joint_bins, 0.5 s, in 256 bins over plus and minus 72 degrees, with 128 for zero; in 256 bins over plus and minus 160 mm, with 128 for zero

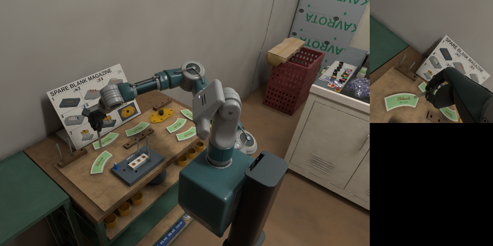R joints 115 19 -104 92 77 -73 77, 604 45 203, 2 0 -100, 100 -2 2, 1, tips 16 37 124, 24 53 125, 7 53 125, -10 41 59, -21 41 53. Torso joints 633. Base. Camera -206 537 936, 47 -64 -61, -78 -62 5

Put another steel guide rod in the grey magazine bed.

135 145 127 172 125 120 153 0 128 128 128 128 128 128 128 128 128 128 128 128 128 128 128 128 128 128 128
